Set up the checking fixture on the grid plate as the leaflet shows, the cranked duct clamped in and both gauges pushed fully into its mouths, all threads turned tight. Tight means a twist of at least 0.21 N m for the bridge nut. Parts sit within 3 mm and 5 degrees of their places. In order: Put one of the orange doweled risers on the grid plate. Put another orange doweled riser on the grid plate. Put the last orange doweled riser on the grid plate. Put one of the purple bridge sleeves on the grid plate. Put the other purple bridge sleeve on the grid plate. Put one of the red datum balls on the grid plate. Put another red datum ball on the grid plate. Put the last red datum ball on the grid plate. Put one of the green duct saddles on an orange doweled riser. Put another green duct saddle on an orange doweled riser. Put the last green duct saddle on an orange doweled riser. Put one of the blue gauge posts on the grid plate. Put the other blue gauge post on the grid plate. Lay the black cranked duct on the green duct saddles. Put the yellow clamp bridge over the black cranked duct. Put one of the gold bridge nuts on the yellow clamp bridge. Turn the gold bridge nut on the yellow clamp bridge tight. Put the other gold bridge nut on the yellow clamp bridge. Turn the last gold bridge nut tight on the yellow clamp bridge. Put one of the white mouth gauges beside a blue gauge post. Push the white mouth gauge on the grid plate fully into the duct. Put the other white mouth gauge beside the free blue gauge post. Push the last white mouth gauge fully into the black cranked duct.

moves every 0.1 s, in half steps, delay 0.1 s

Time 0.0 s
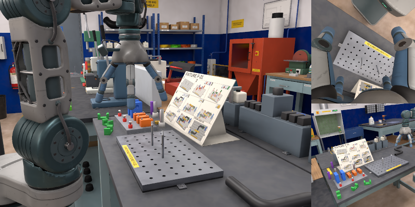C513 R482534433500600500491500600160t500407658i593500658m500593658r407500658e446478372

hold
B500500503
B500500511
B499500523
B498500535
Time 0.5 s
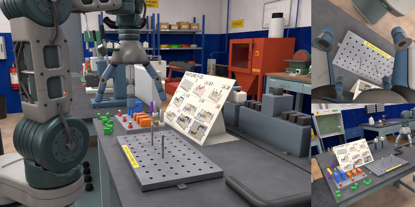C513 R481534435500600500489500599160t500407658i593500658m500593658r407500658e446478373

B498500545
R499500502 B498500553
B498500560
B497500567
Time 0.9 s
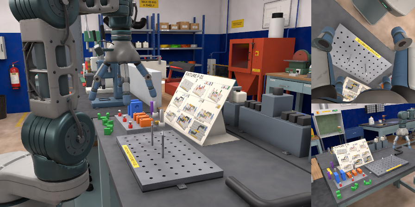C513 R473534446500600500475500597160t500407658i593500658m500593658r407500658e447478380

B497500572
B497500576
B497500578
B497500578
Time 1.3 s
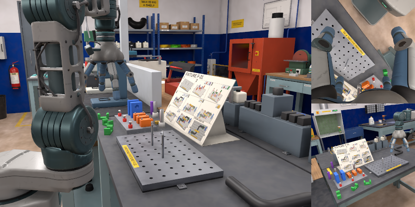C513 R457534462500600500454500589160t500407658i593500658m500593658r407500658e448478391

R497498500 B497500576
B497500573
R500500500 B497500569
B497500562
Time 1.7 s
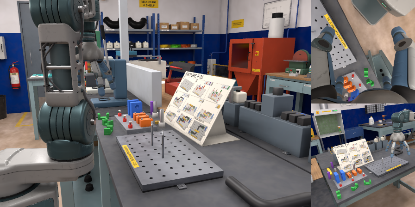C513 R438534474500600500435500576160t500407658i593500658m500593658r407500658e445478403

B498500554
B498500545
R502500499 B499500536
B499500526
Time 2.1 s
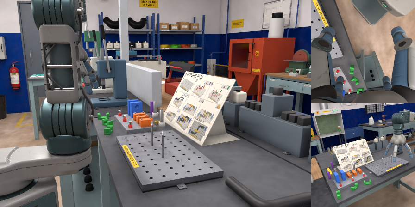C513 R424534480500600500424500565160t500407658i593500658m500593658r407500658e441478411

B499500514
R502500499 B501500506
R502500499 B506500508
B515500520
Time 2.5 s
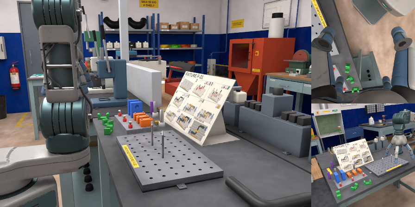C513 R420534481500600500421500561160t500407658i593500658m500593658r407500658e440478414

B524501533
B531501544
B538502552
R498500501 B544502560
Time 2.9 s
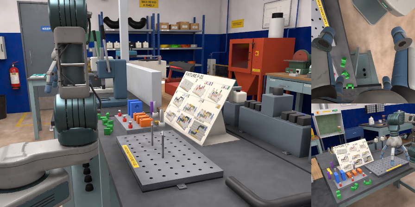C513 R417534493500600500415500552160t500407658i593500658m500593658r407500658e443478426

B549503567
B552503571
B554504574
B555504575
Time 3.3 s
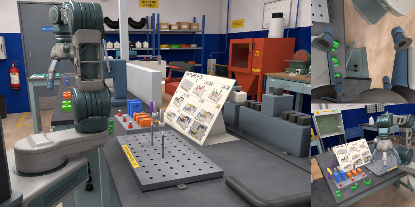C513 R406534515500600500406500533160t500407658i593500658m500593658r407500658e446478454

B554504574
B552503570
B549503565
B544503560
